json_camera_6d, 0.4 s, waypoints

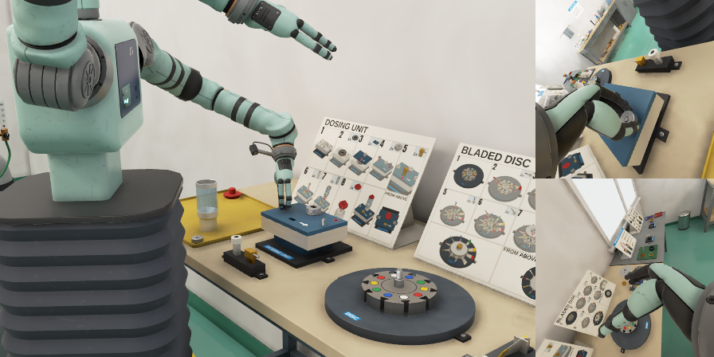R 70 -232 1043, 62 22 76, 59 51 -63, 81, tips 13 -10 103, 18 89 104, 3 90 105. L 40 64 1626, 2 96 26, -13 -26 96, 20, tips 16 -24 104, 19 -55 105, 4 -57 105. Base. Camera 610, -2 -96 -27
{"right": {"position": [0.070, -0.232, 1.043], "rotation": [0.524, -0.832, -0.184, 0.588, 0.509, -0.629], "gripper": 0.081, "thumb": [0.013, -0.010, 0.103], "index": [0.018, 0.089, 0.104], "middle": [0.003, 0.090, 0.105]}, "left": {"position": [0.040, 0.064, 1.626], "rotation": [-0.991, 0.055, -0.121, -0.131, -0.260, 0.957], "gripper": 0.020, "thumb": [0.016, -0.024, 0.104], "index": [0.019, -0.055, 0.105], "middle": [0.004, -0.057, 0.105]}, "base": [0.000, 0.000, 0.000]}

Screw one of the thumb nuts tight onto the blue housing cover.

{"right": {"position": [0.072, -0.232, 1.043], "rotation": [0.524, -0.832, -0.183, 0.588, 0.509, -0.629], "gripper": 0.081, "thumb": [0.013, -0.010, 0.103], "index": [0.018, 0.089, 0.104], "middle": [0.003, 0.090, 0.105]}, "left": {"position": [0.042, 0.063, 1.627], "rotation": [-1.000, 0.015, 0.016, 0.011, -0.270, 0.963], "gripper": 0.005, "thumb": [0.006, -0.054, 0.090], "index": [0.017, -0.038, 0.099], "middle": [0.004, -0.039, 0.097]}, "base": [0.000, 0.000, 0.000]}
